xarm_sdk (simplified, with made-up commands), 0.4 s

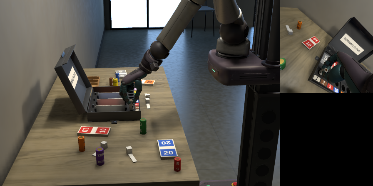R 500 125 82, 2 0 -100, 100 -1 2, 8, tips 15 35 124, 23 56 126, 6 59 125, -10 43 56, -22 42 51. Base. Camera 529 1523 671, -4 -93 -37, -100 5 -1
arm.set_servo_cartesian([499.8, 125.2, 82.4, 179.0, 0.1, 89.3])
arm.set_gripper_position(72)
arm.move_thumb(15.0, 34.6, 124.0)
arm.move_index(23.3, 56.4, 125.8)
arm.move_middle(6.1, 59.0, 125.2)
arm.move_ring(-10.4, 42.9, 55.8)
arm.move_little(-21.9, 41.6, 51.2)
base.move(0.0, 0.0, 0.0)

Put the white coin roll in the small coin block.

arm.set_servo_cartesian([500.5, 127.4, 71.2, 178.8, -0.2, 88.6])
arm.set_gripper_position(0)
arm.move_thumb(16.0, 43.2, 122.0)
arm.move_index(22.3, 51.4, 123.6)
arm.move_middle(6.0, 54.1, 123.2)
arm.move_ring(-10.6, 43.3, 55.5)
arm.move_little(-21.3, 41.4, 51.8)
base.move(-0.2, 0.1, 0.0)
